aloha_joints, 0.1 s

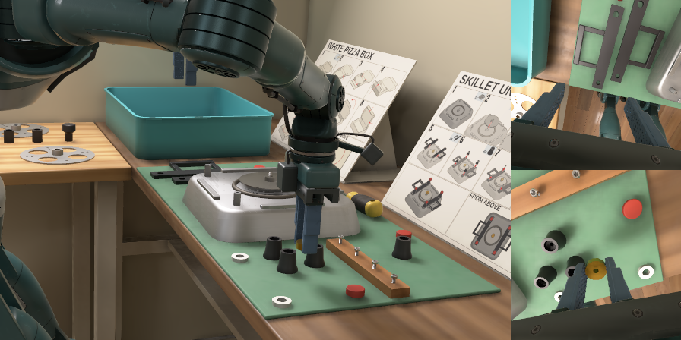R joints 93 62 -113 110 -96 70 -124, 412 -298 866, 0 0 -100, -13 -99 0, 26. L joints 98 68 -91 116 -85 94 -132, 401 297 1013, 1 0 -100, 0 -100 0, 80. Torso joints 402. Base. Camera -54 -1245 1241, 36 90 -25, 93 -36 6
[1.717, 1.181, -1.597, 2.023, -1.479, 1.633, -2.299, 0.73, 1.627, 1.088, -1.981, 1.919, -1.674, 1.224, -2.171, 0.23, 0.402, 0.000, 0.000, 0.000]

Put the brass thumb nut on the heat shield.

[1.746, 1.182, -1.631, 2.024, -1.472, 1.621, -2.301, 0.73, 1.668, 0.947, -1.959, 1.922, -1.626, 1.261, -2.244, 0.00, 0.402, 0.000, 0.000, 0.000]
